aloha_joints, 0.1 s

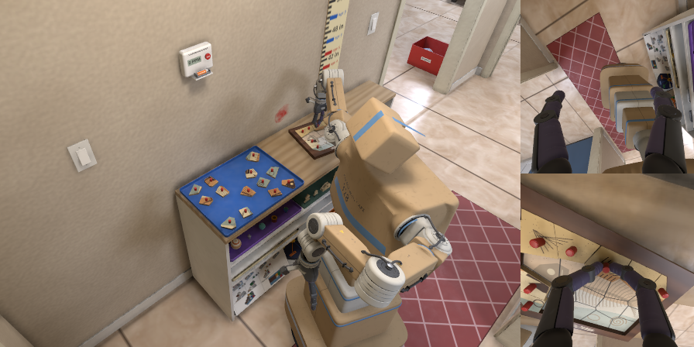R joints 44 117 -136 62 3 47 -141, -122 -772 36, -1 0 -100, -83 -56 0, 8, tips 0 -14 146, 0 10 146. L joints 119 25 -98 111 -83 22 -94, 369 163 182, 1 0 -100, 0 -100 0, 126, tips 0 75 146, 0 -74 147. Torso joints 416. Base. Camera 707 693 1286, -23 -67 -70, -95 31 1
[2.069, 0.437, -1.706, 1.944, -1.454, 0.385, -1.636, 1.00, 0.000, 0.075, 0.146, 0.000, -0.074, 0.147, 0.769, 2.037, -2.381, 1.085, 0.057, 0.818, -2.454, 0.06, 0.000, -0.014, 0.146, 0.000, 0.010, 0.146, 0.416, 0.000, 0.000, 0.000]

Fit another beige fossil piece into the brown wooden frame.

[2.070, 0.438, -1.706, 1.945, -1.454, 0.385, -1.637, 1.00, 0.000, 0.075, 0.146, 0.000, -0.074, 0.147, 0.776, 2.044, -2.385, 1.086, 0.062, 0.819, -2.457, 0.12, 0.000, -0.019, 0.146, 0.000, 0.014, 0.146, 0.416, 0.000, 0.000, 0.000]
